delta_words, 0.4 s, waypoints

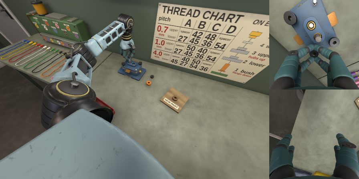R 406 245 -36, -1 100 -1, -4 1 100, 112, tips 19 -66 131, 19 66 131, -19 66 131, -19 -66 131. L -47 428 609, 0 100 0, -87 0 -50, 0, tips 19 5 130, 19 -6 130, -19 -5 130, -19 6 130. Base. Head 47 52. Camera 515, 0 79 61, 100 0 0

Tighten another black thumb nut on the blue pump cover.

R right 0i500500500m500500500r500500500 L right 0 cw 59t500490495i500515492m500515492r500486493 B500500500
